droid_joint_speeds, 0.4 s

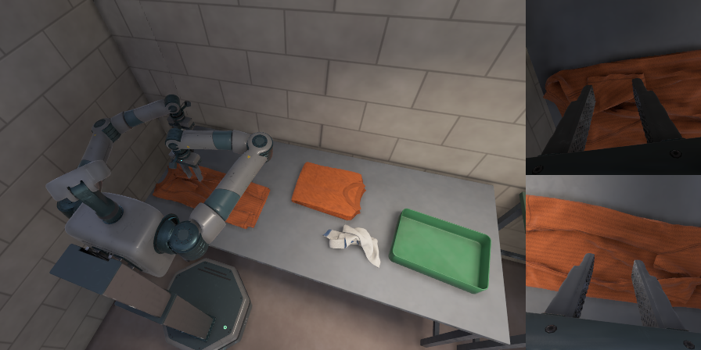R joints 94 19 -82 125 -82 96 -69, 421 -17 297, 0 0 -100, 6 100 0, 48. L joints 85 30 -80 89 85 -98 55, 666 166 238, 0 0 -100, -5 -100 0, 48. Torso joints 774. Base. Camera -151 -667 1342, 52 27 -81, 33 -94 -10

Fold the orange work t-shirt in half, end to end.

[0.01, -0.04, -0.01, -0.01, -0.01, 0.01, 0.03, 0.62, 0.00, 0.03, 0.01, 0.02, 0.00, 0.01, -0.01, 0.62, 0.000, -0.022, 0.103, -0.009]
